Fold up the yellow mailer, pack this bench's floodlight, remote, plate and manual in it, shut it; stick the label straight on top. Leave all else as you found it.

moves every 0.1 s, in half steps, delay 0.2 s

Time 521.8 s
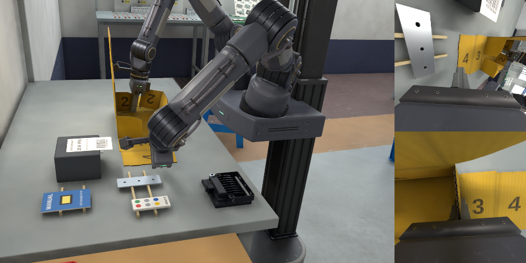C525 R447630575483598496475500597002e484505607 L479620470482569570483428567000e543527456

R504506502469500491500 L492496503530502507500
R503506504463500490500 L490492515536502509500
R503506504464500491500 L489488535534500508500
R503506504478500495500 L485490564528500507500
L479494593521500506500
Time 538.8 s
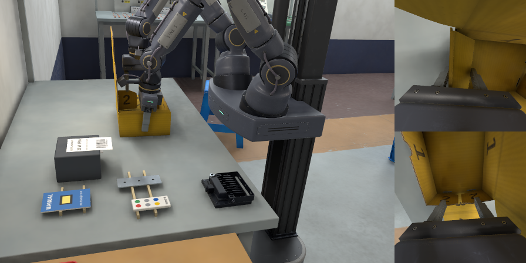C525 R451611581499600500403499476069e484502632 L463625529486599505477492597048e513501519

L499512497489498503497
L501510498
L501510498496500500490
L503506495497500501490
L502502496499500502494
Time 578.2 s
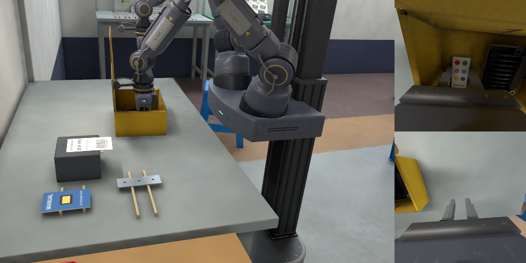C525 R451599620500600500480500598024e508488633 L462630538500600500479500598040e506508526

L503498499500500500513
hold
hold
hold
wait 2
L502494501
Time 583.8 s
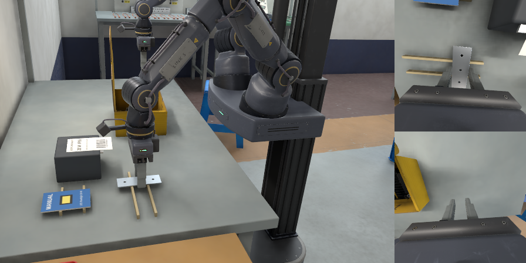C525 R451599619500600500480500598024e508488633 L472628451500600499473501596040e519514481

L502474501
L502452501
L502442501
L502446501
L501466503
hold
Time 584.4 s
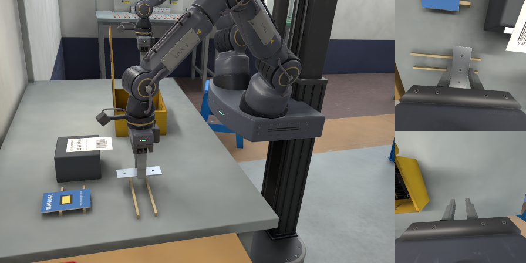C525 R451599619500600500480500598024e508488633 L472619451500600499473501596040e524509483

hold
hold
hold
L502466501
L502438505
L498432535
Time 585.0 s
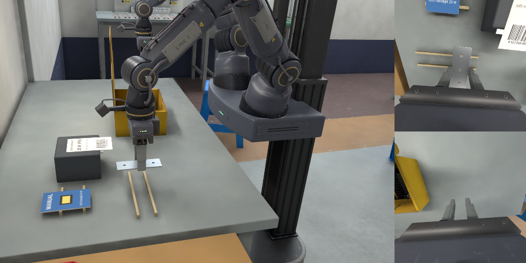C525 R451599619500600500480500598024e508488633 L472616451500600499473501596040e525507484

L492446568
L490468594501502498500
L490486607501504498500
L489496609
L489496609500502500500e494482546
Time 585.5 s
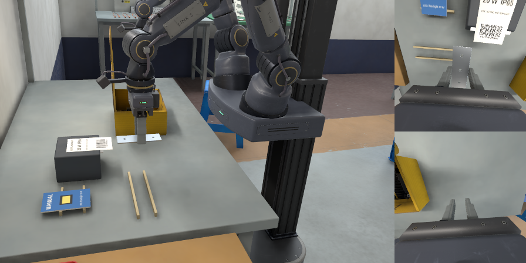C525 R451599619500600500480500598024e508488633 L470602467500600499474501597040e530499493

L488496611
L490496612500502500500
L490496612502504501500
L490496607
L489496609500502500500
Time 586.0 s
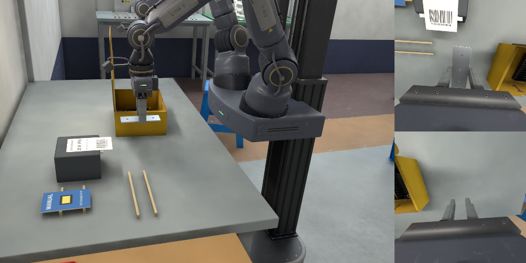C525 R451599620500600500480500598024e508488633 L467602497500600499476501597040e528495505

L489496609500502500500
L489498605500504500500
L489502600
L492508586
L495518572502502501500
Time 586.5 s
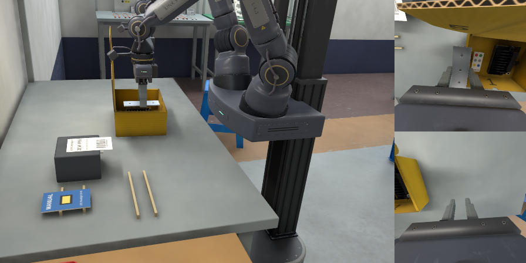C525 R451599620500600500480500598024e508488633 L463602526500600499479501598040e523495517

L498548539
L500578513
L503594499
L504588497
L503568499
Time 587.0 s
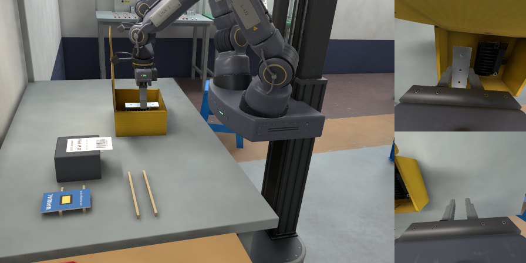C525 R451599620500600500480500598024e508488633 L462615538501600500480501598040e513501524

L501544498
L501522498
hold
hold
hold
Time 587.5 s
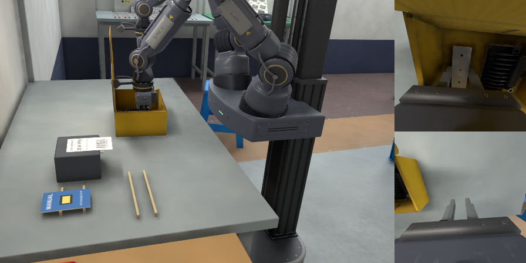C525 R451599620500600500480500598024e508488633 L462629538500600499479501598040e507507526

hold
L503500499500500500512
hold
hold
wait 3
L502484501
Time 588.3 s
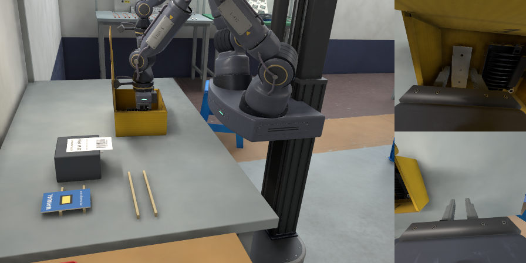C525 R451599620500600500480500598024e508488633 L462629538500600499480501598052e507507526

L500458500
L503430499
L503408499
L500406487500500504504
L496422464498498508500
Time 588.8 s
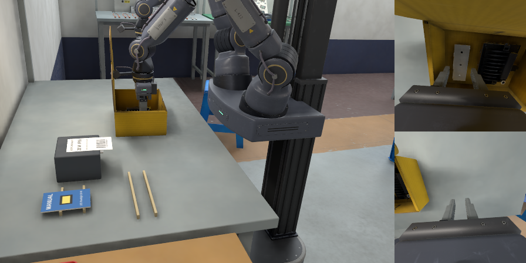C525 R451599620500600500480500598024e508488633 L462615538500600499480501598052e515500524

L490450436496498512511
L487480412495498518500
L485496398494498521518
L484498391494496521500
L484498395495496522507
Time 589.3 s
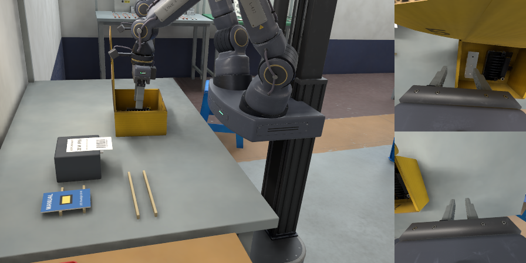C525 R451599620500600500480500598024e508488633 L459604519487599496478501597070e525494515

L483498392495498522500
L482500394494498520505
L479500397495498518500
L473500399496498516500
L471498398496498512500
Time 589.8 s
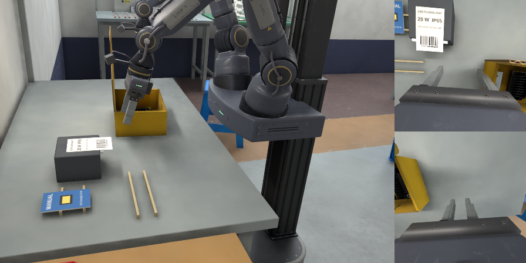C525 R451599620500600500480500598024e508488633 L453604491469595491475501597082e529495503

L470498401496498507504
L467500402498498508500
L467500402498500508500
L465500401498500508500
L465500401499498506505
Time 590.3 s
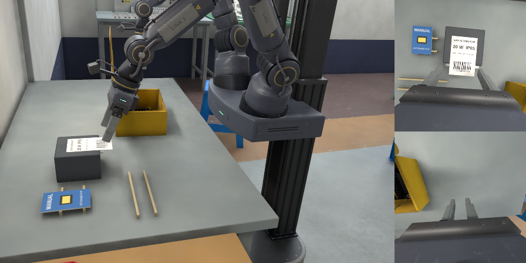C525 R451599619500600500480500598024e508488633 L444604464461591489474501597086e526503489

L467498402499498506500
L469500403498498508500
L470504401495500509500
L471510411496500507500
L478514428498498508500
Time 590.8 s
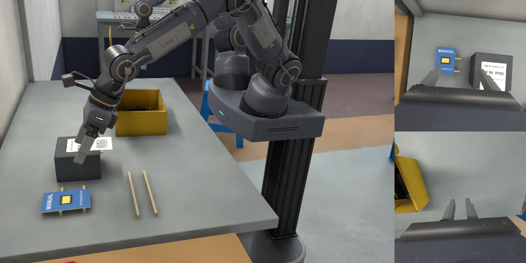C525 R451599619500600500480500598024e508488633 L435605437456589487473500596091e523516476

L487512455498498508500
L497504480
hold
L501498503
hold
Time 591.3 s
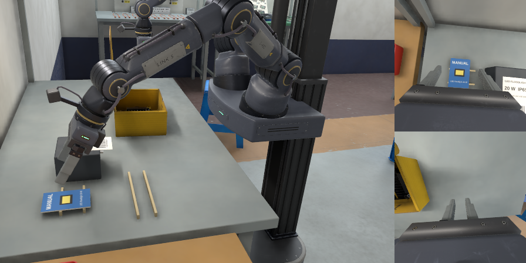C525 R451599619500600500480500598024e508488633 L431607426452587486472500596091e521524471

hold
L502522501
L504546502
L504564505
L504566505
L504560502
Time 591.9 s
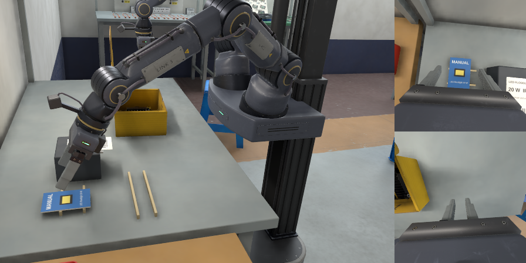C525 R451599619500600500480500598024e508488633 L431614426452587486472500596091e519528469

L502550501
L502526501
hold
hold
L502496501500500500481
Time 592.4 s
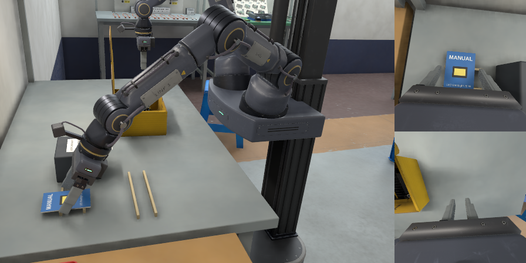C525 R451599619500600500480500598024e508488633 L432627426452587486472500596091e517534467

hold
hold
hold
hold
hold
L502494501
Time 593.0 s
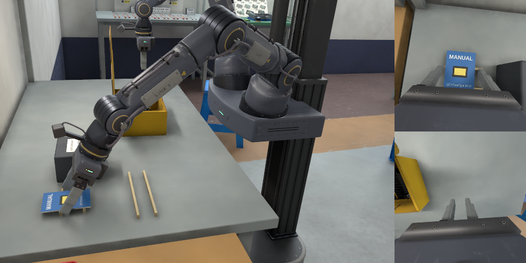C525 R451599619500600500480500598024e508488633 L432627426452587486472500596075e517534467

L502474501
L501452503
L501442503
L500444500
L502468501
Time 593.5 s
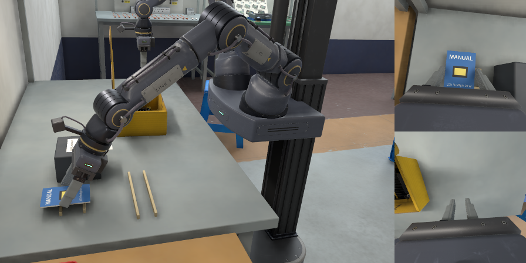C525 R451599619500600500480500598024e508488633 L432620426452587486472500596074e519529469

hold
hold
hold
L502468501
L504440506
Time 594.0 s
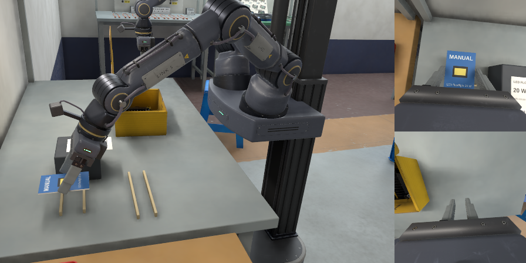C525 R451599619500600500480500598024e508488633 L432615426452587486472500596074e520527470

L516436535
L529452566
L539470587
L544488594
L545498597
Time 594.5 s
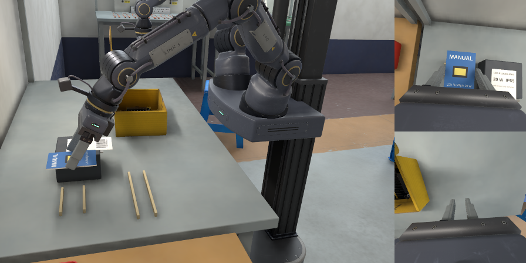C525 R451599619500600500480500598024e508488633 L437603438452586486472501596074e526512477

L545498597500502500500
L545496602
L545496597
L545498597
L545498597501502498500
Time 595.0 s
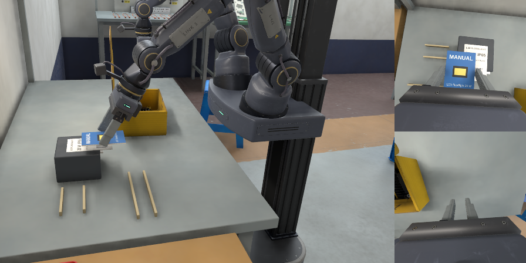C525 R451599619500600500480500598024e508488633 L449602464451586486473501596074e533499490

L545498597
L546498600
L542498598
L538496598500502500500
L529496602
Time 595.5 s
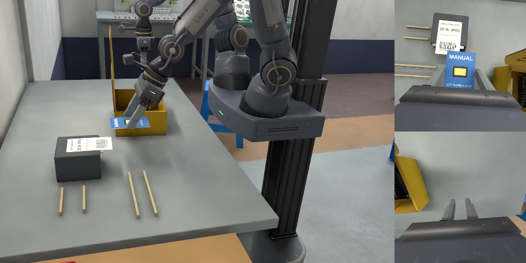C525 R451599620500600500480500598024e508488633 L461602491452587486474500596074e536490509

L518498606500502500500
L501498608
L487498608500504500500
L480498604
L478498604
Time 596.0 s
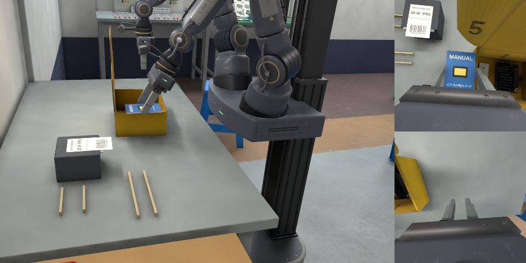C525 R451599620500600500480500598024e508488633 L463602519452587487475501597074e537488534

L479498602500504500500
L478496605
L478498599502504501500
L480502596
L485510582500502500500
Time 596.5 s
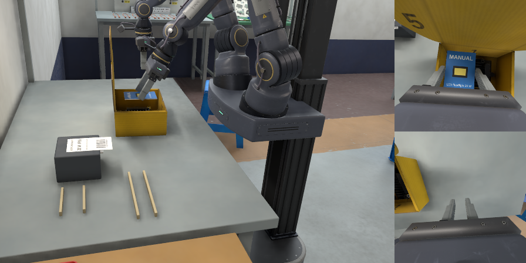C525 R451599620500600500480500598024e508488633 L457601547451587488478501598074e538492554

L490518564500502500500
L493540535
L499560511
L501568498
L503560499
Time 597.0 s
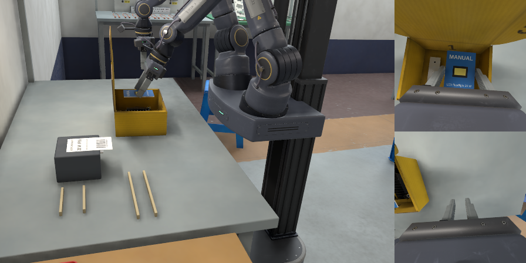C525 R451599620500600500480500598024e508488633 L454610561451587489479501598074e533500567

L503546499
L504530497
L504514497
L503504499
hold
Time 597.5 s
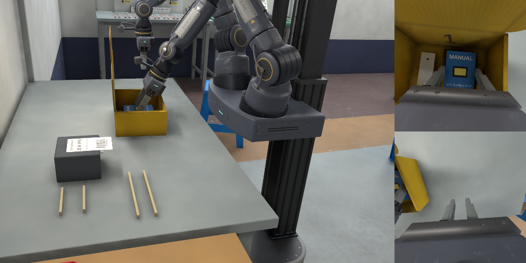C525 R451599620500600500480500598024e508488633 L454622561451587489479500598074e527506571

hold
L503498499500500500511
hold
hold
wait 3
L501480498
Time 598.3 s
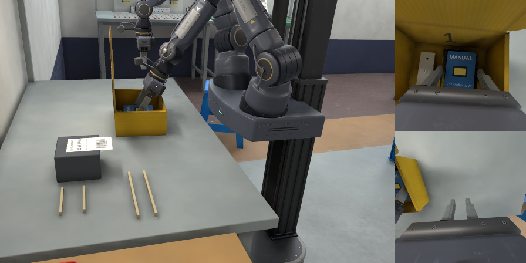C525 R451599620500600500480500598024e508488633 L454622561451587489479500598085e527506571

L501446498
L503422499
L503418499
L501436498
L501470498
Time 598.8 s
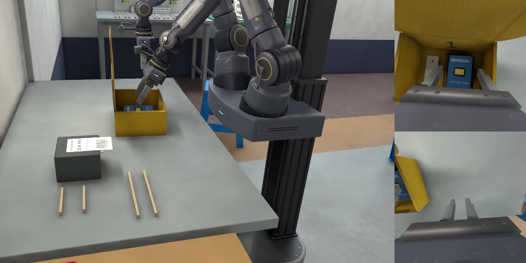C525 R451599620500600500480500598024e508488633 L454607561451587489479500598085e535498565

hold
hold
L503498499
L503498499 B499500500
B493504500
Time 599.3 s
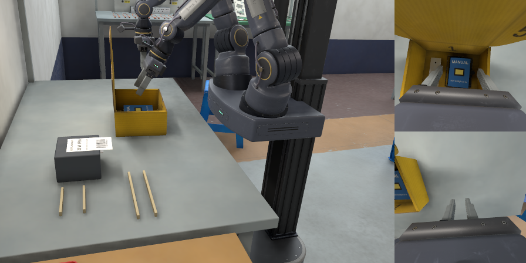C525 R451600620500600500480500598024e508488633 L454604561451587489479500598085e537496564

B483509500
B478512500
B484509500
hold
hold
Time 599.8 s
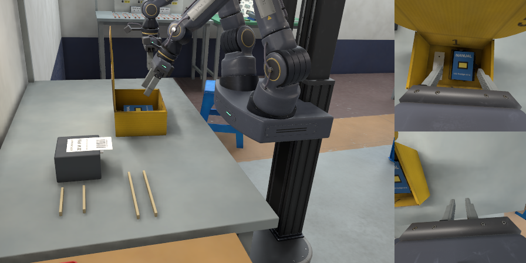C525 R461599618500600500480500598024e517488632 L463603559451586489479500598085e545496562

hold
hold
hold
hold
hold
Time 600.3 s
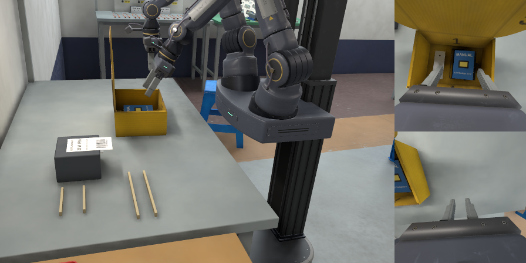C525 R459599618500600500480500598024e516488632 L462604559451587489479500598085e545497562

hold
R495490493497490501500 L501488480500510500496
R486480488496478503500 L498478461499522497489
R480474483495470504500 L495472444498530495500
R476472481494466504503 L497468436498534495482
R474468480491464504500 L496464433498536495500
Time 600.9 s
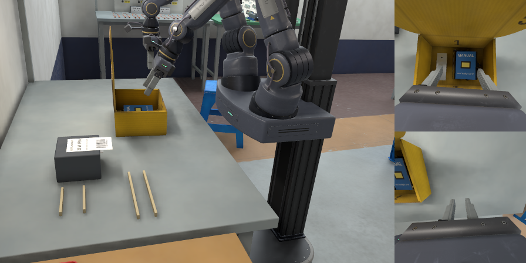C525 R457597616499600498469502595024e516488633 L461601554451587494489501599080e543492549

R474468480491464504500 L496464433498538495494
R475468483494464504500 L494464432498538495500
R476470481494464504500 L495464430498536495493
R474468480491462504500 L497462431498536495500
R474468480491464504500 L497462431498538495493
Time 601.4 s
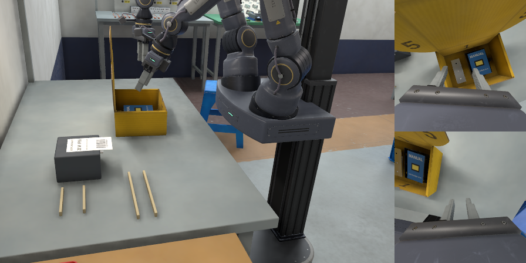C525 R450589611498600491440506579027e515489634 L459592536456590508524503597055e544489515

R476470481493464505500 L496466433498538495500
R475470483494464504500 L496466433497538496493
R475470483494464504503 L497464431497536496500
R476470481491464504500 L497464431498536495493
R476470481491464504500 L498466434498538495500
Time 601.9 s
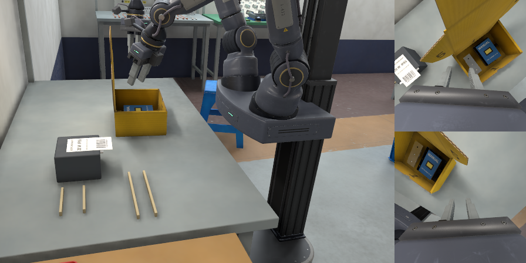C525 R442581606499599483416509553027e511491635 L458582517465592520556503583040e547492497

R475470483494464504500 L496468437498538495500
R476474481493464505500 L489472452498538495500
R475482478491464504500 L482480470496536494500
R473490477492464503500 L474488493496536495500
R473494477494464504500 L470494507497536496497
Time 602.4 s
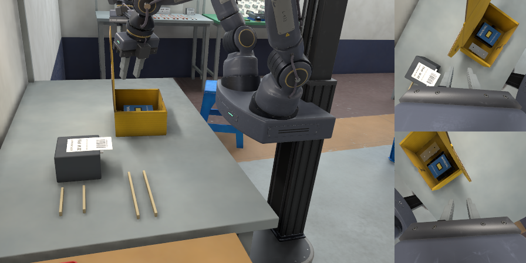C525 R435574601502597476403508521030e505494634 L456574502479593529581500559033e542497491

R475494474493462505500 L464494513498538495500
R477496475493466505500 L466498514498536495500
R481516475494472504500 L473518518497530496500
R490538472495478502500 L480538521499522497500
R499552475 L489552521
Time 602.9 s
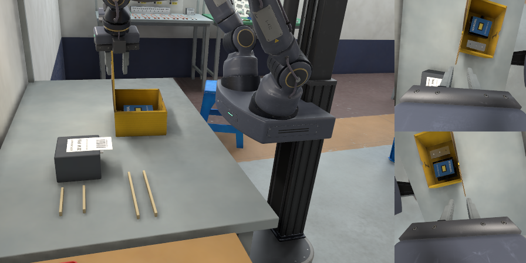C525 R428573594508596472401505487030e496500632 L447573504494595531596497528033e527506491

R506554480499496502500 L496554521
R507532490 L503534513499500502500
R504510497
hold
R503498499500502500470 L503498499500500500470
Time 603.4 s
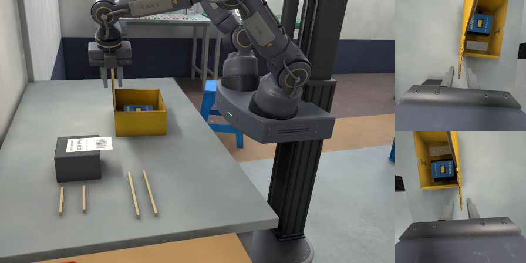C525 R427584589510595470402503479030e492503630 L444584508497595531598496521030e523510492

hold
R502498501500500500500
hold
hold
hold
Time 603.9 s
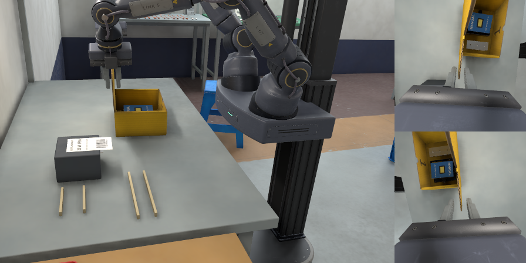C525 R427584589509595470402503480025e492503630 L444584508497595531598496521005e523510492

hold
hold
R504498500 L504498502500498500500
R509498500500508500500 L506498501500492500500
R513498500499516502500 L512498504499484502500
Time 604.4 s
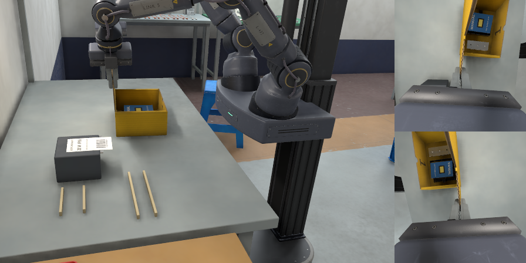C525 R427584589509595470402503480002e492503630 L444584508496595531598497522002e523509491

R520498501500524504500 L518498505498474504500
R524498501500532504500 L523498507498468504500
R527498500500538504500 L524498510500464504500
R525500499498538504500 L523498512500462504500
R526500498498538504500 L523498512500462504500
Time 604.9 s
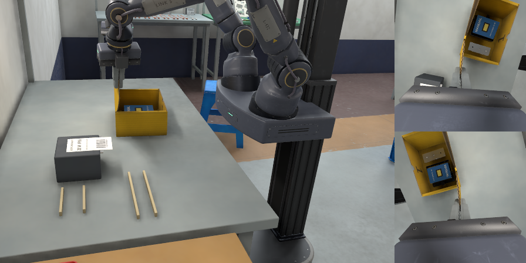C525 R432584590498595469400500505002e501497632 L449584509486595528589500545002e531502492

R524500497498536504500 L520500513500464504500
R525500495498538504500 L520500515500462504500
R526500493498538504500e536480491 L520500515500462504500
R524500492498538504500 L519500516500464504500
R522502491498538504500 L518500518502462505500
